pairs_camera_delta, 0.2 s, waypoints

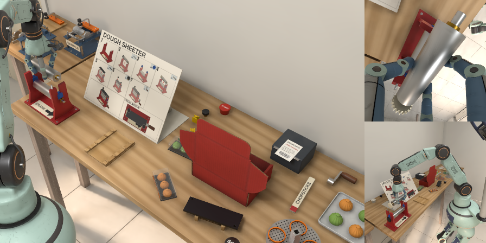R -525 -196 1703, 2 73 68, -66 52 -54, 51, tips 0 -28 147, 29 21 149, -29 21 149. Base. Camera 2076, 0 -73 -69

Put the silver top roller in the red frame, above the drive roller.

position x=-15 y=-1 z=+18 rotation rx=-1.5 ry=+1.0 rz=-1.0 grip=-15 thumb thumb_x=+0 thumb_y=+14 thumb_z=-5 index index_x=-3 index_y=-9 index_z=-1 middle middle_x=+2 middle_y=-8 middle_z=-1 | base forward=+0 left=+0 turn_left=+0.0
